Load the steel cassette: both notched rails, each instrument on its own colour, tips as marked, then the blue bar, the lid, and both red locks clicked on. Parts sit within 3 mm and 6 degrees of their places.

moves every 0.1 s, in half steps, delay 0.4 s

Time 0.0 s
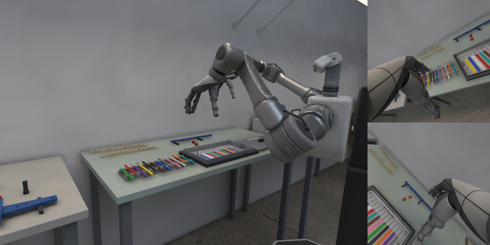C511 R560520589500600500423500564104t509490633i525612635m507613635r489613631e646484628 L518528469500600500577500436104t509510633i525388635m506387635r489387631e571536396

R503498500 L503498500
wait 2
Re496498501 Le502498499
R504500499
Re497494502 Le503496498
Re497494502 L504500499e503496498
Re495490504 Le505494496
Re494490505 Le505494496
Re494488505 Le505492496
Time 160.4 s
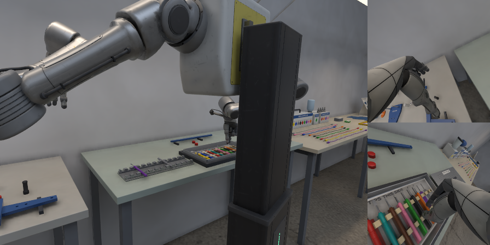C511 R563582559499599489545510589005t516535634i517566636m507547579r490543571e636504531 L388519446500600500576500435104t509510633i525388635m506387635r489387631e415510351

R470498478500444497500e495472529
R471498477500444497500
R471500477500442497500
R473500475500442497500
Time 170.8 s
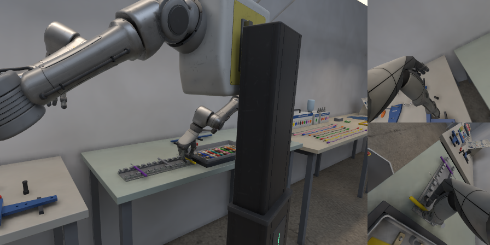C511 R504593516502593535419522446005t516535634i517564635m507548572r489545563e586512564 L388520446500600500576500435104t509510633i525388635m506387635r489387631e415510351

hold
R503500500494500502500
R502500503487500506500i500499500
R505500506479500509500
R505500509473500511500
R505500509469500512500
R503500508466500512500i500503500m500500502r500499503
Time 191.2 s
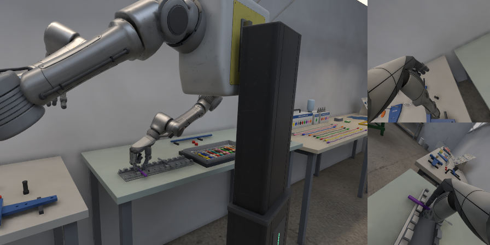C511 R451594481494600495419493442004t516536634i517565635m507547580r490544571e536523556 L388520445500600500576500435104t509510633i525388635m506387635r489387631e415510350

Rt501505500
Rt500501499
Rt500505498i501493498m500500498r500500499
Rt500505498m500500496r500500497
Rt500505499
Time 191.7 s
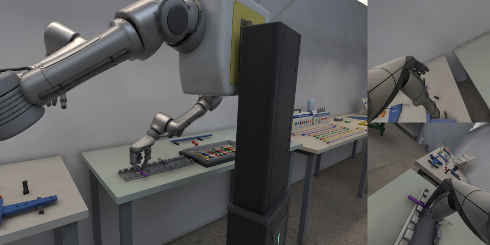C511 R451594481494600495419493442000t517540635i517563636m507547580r490544571e536523556 L388520445500600500576500435104t509510633i525388635m506387635r489387631e415510350

Rt500505499m500500497r500500497
Rm500500497r500500497
Rm500500497r500500497
Rt500504499i501495499
Rt500501500i500498500m500500501r500500501
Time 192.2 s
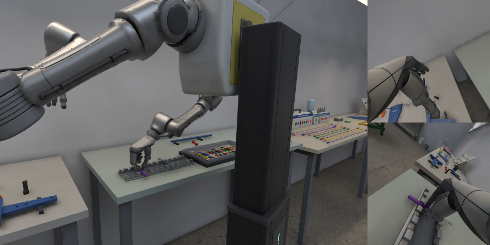C511 R451594481494600496419493442000t517540634i517563636m507547577r490544568e536523556 L388520445500600500576500435104t509510633i525388635m506387635r489387631e415510351

Rt500499500i500501500m500500502r500500502
hold
Rt500499500
Rt500499500i500501500
Rt500497500i500503500
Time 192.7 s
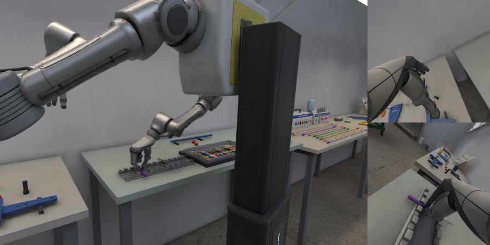C511 R451594481494600495419493442000t517540635i517563636m507547574r490544566e536523556 L388520445500600500576500435104t509510633i525388635m506387635r489387631e415510351

hold
Rr500500501
Rt500499500i499500500m500500502r500500502
Rr500500503
Ri500499500m500500502r500500503
Rm500500502
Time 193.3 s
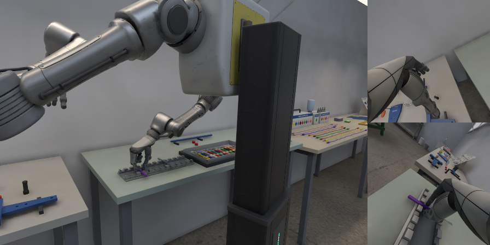C511 R451594481494600496419493442005t516537634i517567636m507547576r490544567e536523556 L388520445500600500576500435104t509510633i525388635m506387635r489387631e415510351

hold
Rm499500502
R502500499
Rm500500501
R500500500
R500500500t500502500i500496500
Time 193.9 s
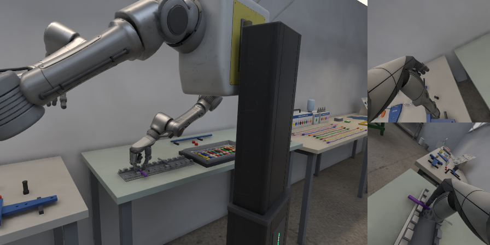C511 R451594481494600496419493442004t516536634i517566636m507547579r490544571e536523556 L388520445500600500576500435104t509510633i525388635m506387635r489387631e415510350

Rt501505500i501493500
R502500499t501505500i501493500
Rt501503500i501494500
Rt501504498i501494497m500500499
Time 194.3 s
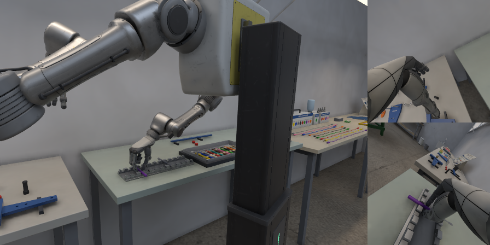C511 R451594481494600496419493442004t516536634i517566636m507547580r490544571e536523555 L388520445500600500576500435104t509510633i525388635m506387635r489387631e415510350

Rt501507498i501492497m500500496r500500497
Rt501507498i501494497
Rt501507498m500500497r500500497
Rt501506498m500500497r500500497
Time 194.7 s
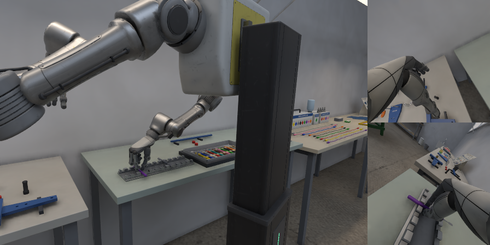C511 R451594480494600496419493442000t516538635i517561637m507547580r490544571e536523555 L388520445500600500576500435104t509510633i525388635m506387635r489387631e415510351

hold
Rm500500497r500501497
R503496500
R503482500
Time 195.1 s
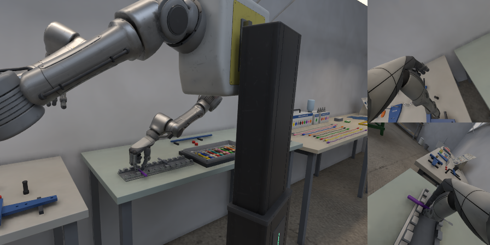C511 R451595480494600496419493442000t517539634i518561636m507547576r490544568e536523555 L388520445500600500576500435104t509510633i525388635m506387635r489387631e415510350

R504464502
R515444509
R529434518e514458540
R557452537e544458547
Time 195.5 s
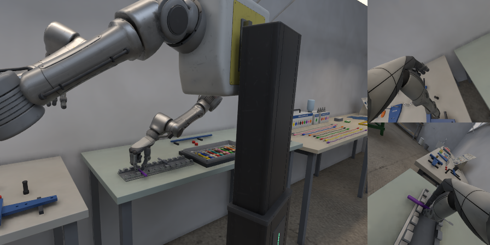C511 R451594480494600495419493442000t517539634i518560636m507547573r489545564e536523555 L388520445500600500576500435104t509510633i525388635m506387635r489387631e415510351

R581478554e577462546
R596494564e599462542
R600498566e603456536
R599500564499500498500e602450532
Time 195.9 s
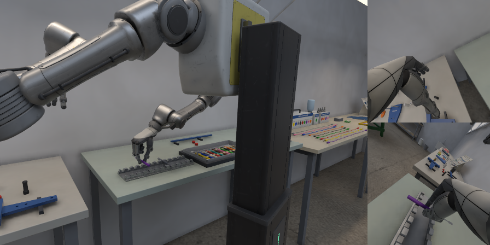C511 R454583483494600496419492442000t517539634i518560636m507547573r490545564e537518560 L388520445500600500576500435104t509510633i525388635m506387635r489387631e415510351

R598502566e601446528
R596500564e599440522
R598500566e596434516
R599500564499502498500e590430511
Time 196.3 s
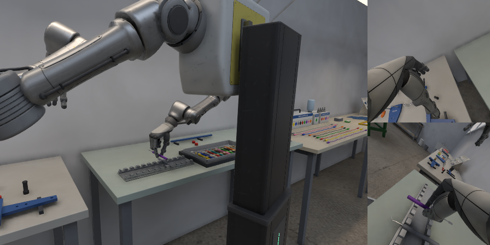C511 R473582496493600496419492443000t517539634i518560636m507547573r490545564e556510569 L388519446500600500576500435104t509510633i525388635m506387635r489387631e415510350

R599502564e586428506
R596500564
R596500564
R596500564
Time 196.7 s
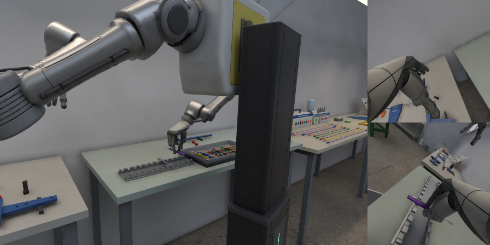C511 R493582510494600495418492443000t517539634i518560636m507547573r490545564e578498573 L388520446500600500576500435104t509510633i525388635m506387635r489387631e415510350

R598500566499500498500
R595500565
R596500564
R596500564
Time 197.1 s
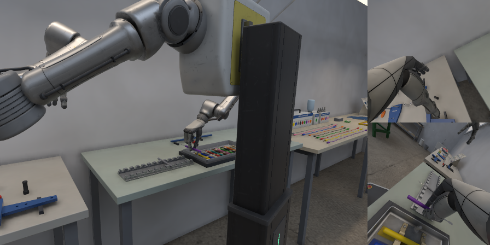C511 R513582524494600495418492443000t517539634i518560636m507547573r490545564e596484573 L388519446500600500576500435104t509510633i525388635m506387635r489387631e415510351

R598500563
R595500562499500498500
R596500564
R596500564
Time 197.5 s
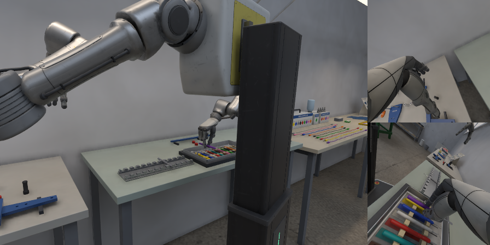C511 R532582538494600494418492444000t517539634i518560636m507547573r490545564e607469571 L388519446500600500576500435104t509510633i525388635m506387635r489387631e415510351

R597500561
R597500561
R594504561
R575520550499500498500
